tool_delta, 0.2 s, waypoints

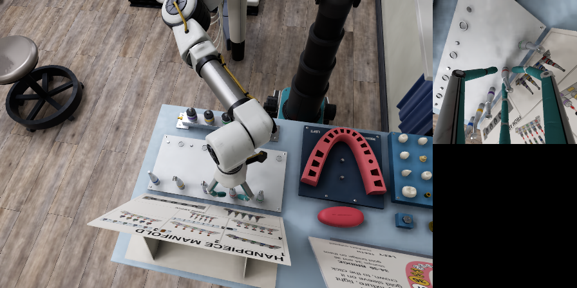R -17 825 265, 0 100 0, -17 0 -99, 40, tips 0 -27 199, 23 13 200, -22 13 199. Base. Camera 868, -7 89 45, 100 8 0

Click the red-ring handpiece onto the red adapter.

R500500501499500500501t500500500i500500500m500500500 B500500500
